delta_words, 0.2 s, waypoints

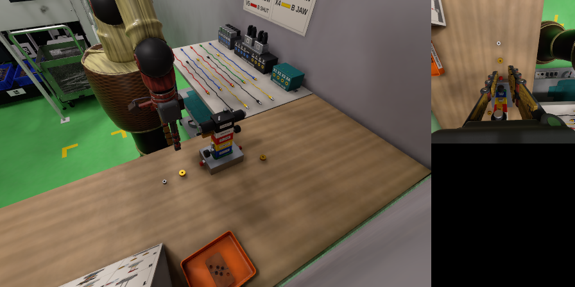R -136 469 431, 0 100 0, -47 0 88, 26. Base. Camera 650, 0 74 67, 100 0 0

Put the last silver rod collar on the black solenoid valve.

R left 22 down 49 near 20 ccw 10
